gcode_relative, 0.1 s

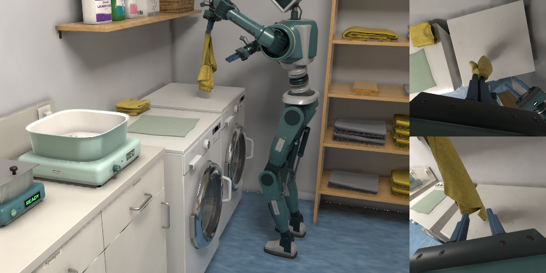R 460 -130 236, 70 60 -40, 65 -76 0, 40. L 527 17 417, 28 0 -96, -30 -95 -9, 3. Base. Camera -646 2468 703, 42 -85 -32, -90 -44 0

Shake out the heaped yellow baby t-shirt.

T1 G91 G1 X-1.2 Y2.3 Z-0.5 A0.0 B0.0 C-0.6 S39.5
T2 G91 G1 X1.0 Y-0.9 Z0.2 A-0.5 B0.6 C3.4 S0.0
